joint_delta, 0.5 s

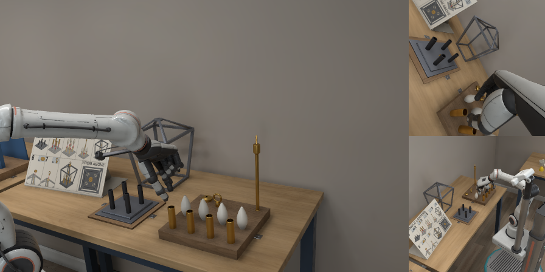R joints 17 -20 124 14 47 -82, 518 -76 128, 17 -27 -95, 84 54 0, 23, tips 22 35 176, 22 98 178, 9 62 106, -14 57 94, -30 55 85. Torso joints 392. Base. Camera -231 -965 680, 69 65 -31, 67 -74 -6

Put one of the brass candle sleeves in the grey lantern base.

R501498493493510502499t500500500i499500500m500500501r500500500l500500500 T484 B500500500
